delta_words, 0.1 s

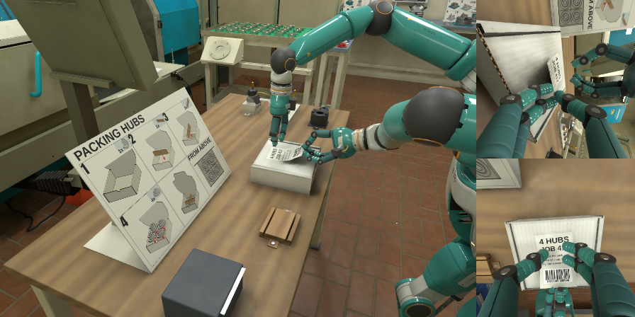R 123 448 852, -1 100 0, 36 0 93, 20, tips 0 -19 146, 12 18 146, -12 18 147. L 212 462 819, -76 43 48, -31 -90 31, 0, tips 0 5 145, 12 -12 146, -12 -4 146. Base. Camera 1422, 0 52 85, 100 -1 0

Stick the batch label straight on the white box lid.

R right 0 open 1t500500500i500500500m500501501 L left 1 down 2 away 1 tipaway 0t500499500i500501499m500502499 B500500500
